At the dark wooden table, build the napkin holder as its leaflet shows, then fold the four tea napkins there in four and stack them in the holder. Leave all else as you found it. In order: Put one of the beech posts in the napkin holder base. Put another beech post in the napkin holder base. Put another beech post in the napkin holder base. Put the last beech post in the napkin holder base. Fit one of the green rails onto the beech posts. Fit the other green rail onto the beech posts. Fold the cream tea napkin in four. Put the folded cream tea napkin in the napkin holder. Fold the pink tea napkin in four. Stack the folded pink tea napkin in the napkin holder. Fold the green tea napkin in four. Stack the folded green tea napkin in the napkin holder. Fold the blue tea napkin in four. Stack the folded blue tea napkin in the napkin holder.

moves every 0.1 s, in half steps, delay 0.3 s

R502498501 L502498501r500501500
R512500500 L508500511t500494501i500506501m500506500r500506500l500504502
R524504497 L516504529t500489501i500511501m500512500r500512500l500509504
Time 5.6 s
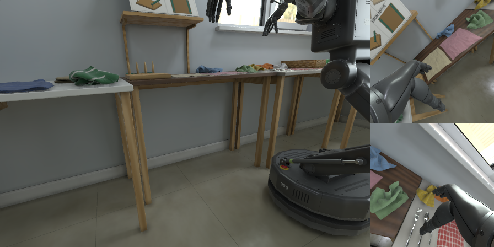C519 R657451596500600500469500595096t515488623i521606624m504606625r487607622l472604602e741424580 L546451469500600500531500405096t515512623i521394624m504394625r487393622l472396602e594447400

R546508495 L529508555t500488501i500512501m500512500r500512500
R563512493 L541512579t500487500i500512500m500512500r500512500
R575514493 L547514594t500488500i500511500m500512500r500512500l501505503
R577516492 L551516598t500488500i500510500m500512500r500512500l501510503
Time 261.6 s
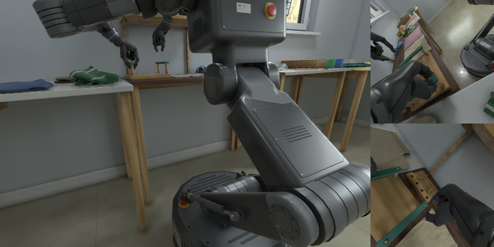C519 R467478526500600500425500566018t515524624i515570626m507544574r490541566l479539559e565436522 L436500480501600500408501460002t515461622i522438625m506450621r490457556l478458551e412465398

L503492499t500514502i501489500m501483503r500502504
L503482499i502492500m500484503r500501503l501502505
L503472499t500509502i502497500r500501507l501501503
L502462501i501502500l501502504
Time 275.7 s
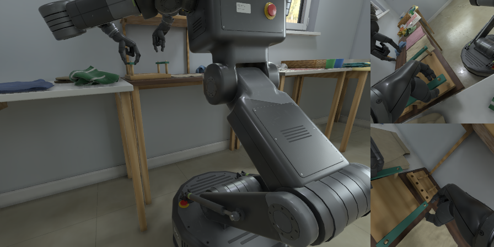C519 R467478526500600500424500566018t515524624i515570626m507544574r490541566l479539559e565436522 L435495484500600499408500460029t515475624i524431625m506430626r490459561l478460556e412465404

L502476501r500500502
L500470504l501500501
L500472504i500499500r500501501
Lr500501501
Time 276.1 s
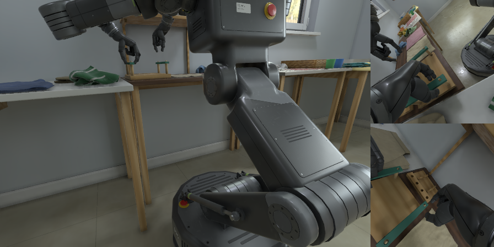C519 R467478526500600500425500566018t515524624i515570626m507544574r490541566l479539559e565436522 L435493484500600499408500460030t515475624i524431626m506430626r490459564l478461559e412465404

hold
hold
R503500499t500502500i500496500 L499496506t500498501i500504500m500504500
R501504498t500504500i500494500 L495494513t500496501i500506500m500506500
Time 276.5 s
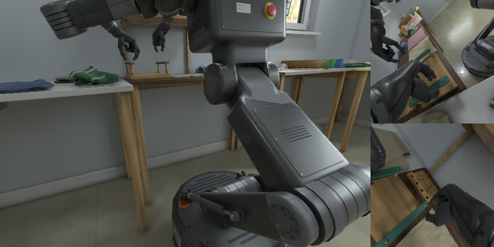C519 R467478526500600500425500566018t515524624i515570626m507544574r490541566l479539559e565436522 L435490484500600499408500460030t515475624i524430626m506430626r490460566l479461559e412464405

R501512498t500504500i500494500 L491492525t500495500i500506500m500506500
R501516498t500504500i501494500 L488490530503500499500t500494500i500507500m500506500
R501518498t500504500i501494500 L485490535t500495500i500507500m500506500
R500516500t500504500i501494500 L484492534t500495500i500507500m500506500
R498516499t499504500i500494500 L485496535t500494499i500507499m500506499
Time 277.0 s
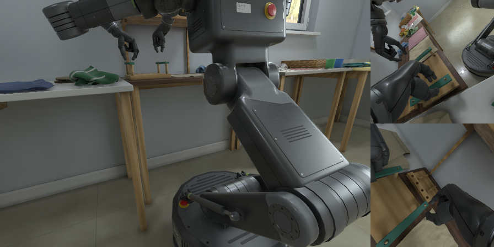C519 R467479526500600500425500566012t515527624i515565626m507544574r490541566l479539559e565436522 L433489487500600499408500460021t515472625i524436626m506436626r490460566l479461559e412464408

R498516499t499504500i500494500 L485498535t500494499i500507499m500506499
R499518497t500504500i501493499 L485500535t500495500i500505500m500506500
R501518498t501504500 L485498535i500503500
R501518498t500504500 L487500536t500496500m500503500
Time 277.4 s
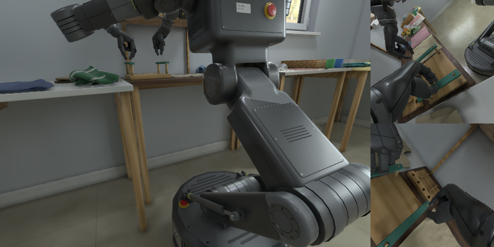C519 R467483526500600500424500566004t515532624i516558626m507544574r490541566l479539559e564438522 L430488494501600500408501460007t515465625i524444626m506443626r490460566l479461559e413465415

R501516498499498502500t500504500i500499500 L485500535t500499499i500502499
R499512497t500504500 L488500530t500494498i499504499m500504498l500500499
R500508500t500505500 L491500520t501487495i498507497m499507496r500500497l500500497e505490523
Rt500501500 L497498510m499506497
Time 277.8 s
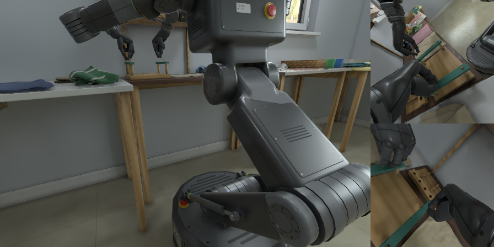C519 R466487526500600500425500566000t515537624i517551625m507544574r490541566l479539559e564440522 L427488501501600500408501460000t515460625i524449626m506449626r490460566l479461559e415464423

R503500499t501506498i501493498m500500499r500500499 L501498503t500497499i499501499m500501499r500500497l501500497
Rt501505498i501494498m500500497r500500497l500500498 Lm500501500r500500497l501499498
Ll500499498
Rm500500497r500500497l500500497 Lr500499498
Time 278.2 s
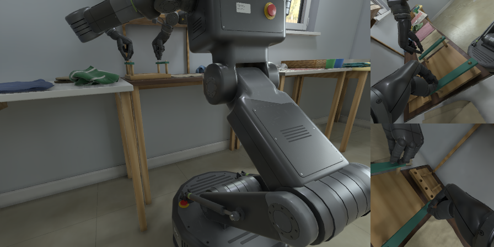C519 R466489526500600500424500565000t515540625i517552626m507544574r490541566l479539559e564442522 L425489505501600500408501460000t515458624i524451625m506451624r490460563l479461557e416463427

Rt500505499i500499500m500500499r500500499l500500499
Rt500505499i500501500m500500501r500500501
Rl500500501
R503500499 L501500498
R503504499t500503499i500501500m500500501r500500501l500500502 L501504498
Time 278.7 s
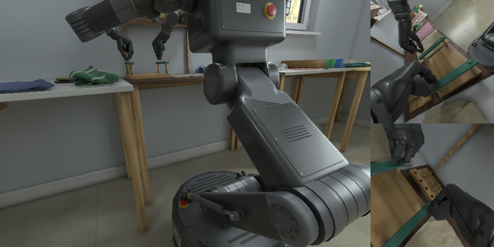C519 R466489526500600500424500565000t515538625i517550625m507544570r490540562l479539556e564442522 L425489505501600500408501460000t515459624i523450625m506450625r490459560l479460554e416463428

R503506499m500500502r500500502 L503506499
R503506499 L503506499
R503506499 L503506499
R504506497t500504499 L503506499
R504506497 L503504499
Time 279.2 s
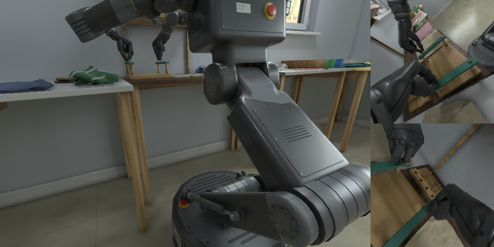C519 R466490526500600500424500565000t515538625i517550625m507544573r490540564l478539558e564442522 L425490505501600500408501460000t515459624i523450625m506450625r490459560l479460554e416463427

R503506499 L504506497t501492498i499505499m500504498r500500501l500500501
R503506499 L504508497t502485494i498508497m499507496r500499500l501500500
R503508499 L503508499t502482492i498510496m499508495r500499498l500500498
R502510501t500505499i500500499 L503510499
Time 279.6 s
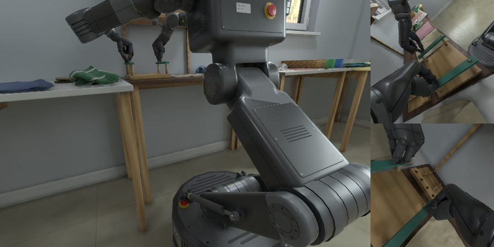C519 R466491525500600500424500565000t515538625i517550625m507544574r490540565l478539559e564443522 L425491506501600501408501460000t515459624i523450625m506450625r490459560l479460554e416464427

R502512501t501505498 L503512499r499499497l500499498
R502516501 L501514498i497507497l500499498
R502518501 L501518498r500499498
R502520501t501509497i501496498m500500498r500500498l501500499 L500520500
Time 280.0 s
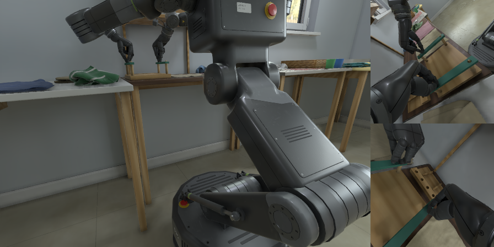C519 R466492525499600500424500565000t514539625i517550625m507544574r490540565l478539559e564443522 L425492505501600501408501460000t515457623i524452625m505452624r490458559l478460553e416464427

R502524501t501511496i501494497m500500497r500500497l501500497 L500524500
R502526501i501494497m500500497 L497526501
R501530503i501494497m500500497r500500497l500500498 L497528501
R501532503t502512496i502493497m500500497r500500497l500500498 L497532501t503484494
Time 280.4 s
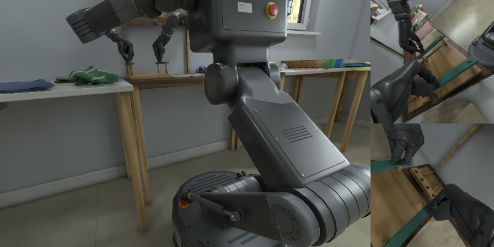C519 R466492525499600500424500565000t514539624i517549625m507544573r490540565l479539559e564444522 L425492505501600501408501460000t514456623i523452625m505451624r490457556l478459551e417465427

R500502504i502492496m500500497l500500498 L498502504
Rt502511496i502493496m500500497r500500497l500501498
Ri501493496m500500497l500501498 L498502504m500508496
Rt501511496i500495497m500500497r499501498l500501498
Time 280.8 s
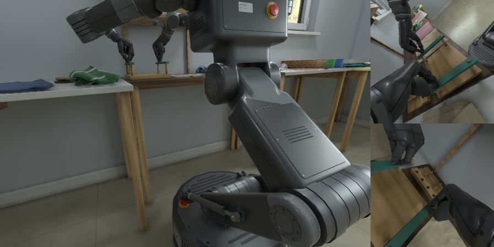C519 R466492525499600500424499565000t513540623i518549625m507544569r490540561l479540555e563444522 L425492505501600502408501460000t514456623i523453625m505451624r490457556l478459551e417465427

Rt501511495i499496497l500501498
Ri500496497m500501498r500501499
Rt500505498i499502500m500501498r500501498l500500499
R503496499t500501499i499505501m500500499r500500499 L502490496t502490495i498504498m500504497r500500501l500500501
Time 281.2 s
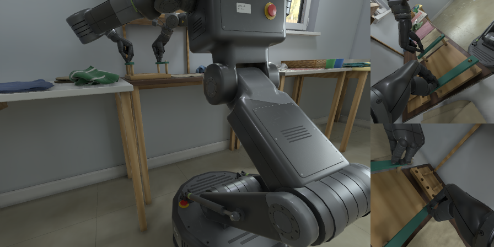C519 R465492525500600499424500565000t514539624i521547624m507544565r490540558l478541553e563443522 L425492506501600501408501460000t514456623i523451625m506451625r490457556l478459551e417465428

R504486500t499489501i498515503m500499505r500498503l501499504 L502472496499500502500t501505500i501491501m501491500r499500503
R504472500t499479501i498527503m500497508r500499506l501498508 L504454500499494502500t501519501i501480500m501481501r500502508l501502505
R509458500503502499500t500480500i497529502m500498508 L511444504499486502500t500522502i501480501m500484501r500502505
R516458504503504499500t501489500m500500506r500500503 L515452506500476500500i500485500m500486501r500501502l500501503
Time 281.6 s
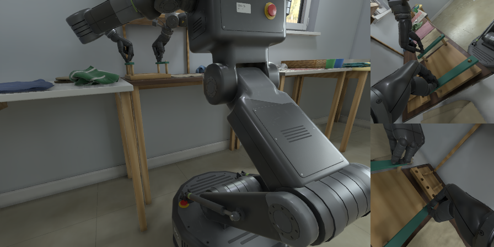C519 R466492526500600500424500565000t514538623i520549625m507544563r490541557l478541551e564443522 L425491505501600500408501460000t515456623i523450625m506450624r490457557l478458552e417464428

R524462511503508499500t501497500i498507498m500502504r500500502l500500502 L514464508500468500500m500493500r500500502l500500502
R533470515500510500500i499499498r500500502 L514476508500464500500
R536476517500512500500t501502500i499496498r500500502 L516478509500464500500l500500502
R540478519500512500500r500500502 L518476510500464500500r500500502
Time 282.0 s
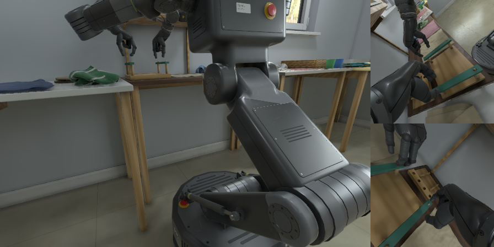C519 R467485526500600501425500566027t514518624i517577628m507543573r490540563l479539559e564440522 L426482506500600500413500451032t515477625i524429626m506431625r490459562l478460556e416461428

R540480519500512500500 L516474509500462500500l500500502
R541480520500512500500 L518474510500462500500r500501501l501500501e494488485
R540482519500512500500t500501501i499499500 L516474509500462500500
R535484519500510500500 L514478508500468500500
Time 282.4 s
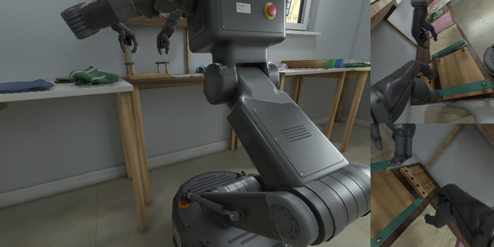C519 R473481530500600501430499572024t515520624i516574626m507544574r490540565l479539560e569437524 L429478508500600499427500432036t515478625i524428626m506428625r490459565l478460558e415461425

R527488513498508499500 L512484507500476500500
R518492510t500501500i500499500 L509490505502484501500
R508494502500502500500
hold
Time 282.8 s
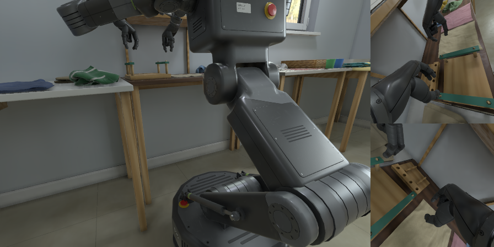C519 R480478534500600501436499577023t515520625i515573626m507544574r490540566l479539560e575435525 L431474510500600499445500417036t515478625i524428626m506428625r490460566l479460559e414458422

hold
hold
hold
hold
